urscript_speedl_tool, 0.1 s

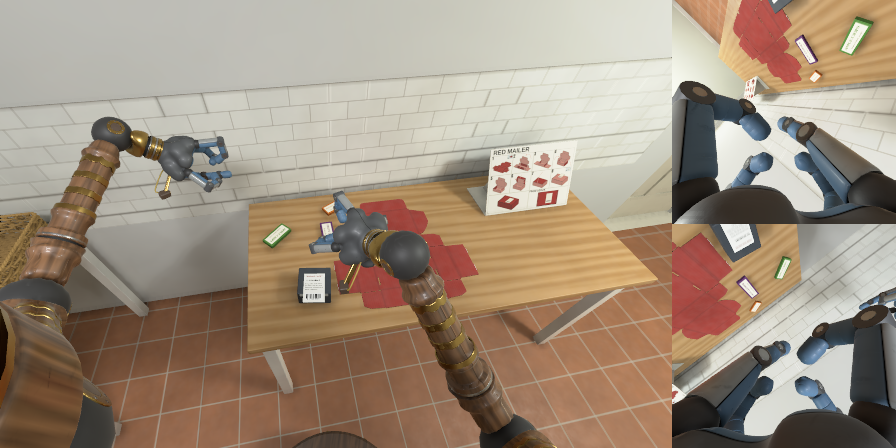R 15 592 493, -36 62 70, -28 -79 55, 15, tips 0 0 178, 35 0 132, 0 34 132, -34 0 132. L -325 595 714, 74 63 25, -59 78 -20, 15, tips 0 0 178, 34 0 132, 0 -34 132, -34 0 133. Base. Camera 1051, 0 76 65, 100 -1 0

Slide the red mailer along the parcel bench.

speedl(in_tool([-0.008, -0.002, -0.002, 0.00, 0.00, 0.00]), a=5) # right
rq_move(236) # right
set_thumb([0.000, 0.000, 0.000]) # right
set_index([0.000, 0.000, 0.000]) # right
set_middle([0.000, 0.000, 0.000]) # right
set_ring([0.000, 0.000, 0.000]) # right
speedl(in_tool([0.002, -0.006, 0.005, 0.00, 0.00, 0.00]), a=5) # left
rq_move(237) # left
set_thumb([0.000, 0.000, 0.000]) # left
set_index([0.000, 0.000, 0.000]) # left
set_middle([0.000, 0.000, 0.000]) # left
set_ring([0.000, 0.000, 0.000]) # left
set_base([0.060, -0.167, 0.07])
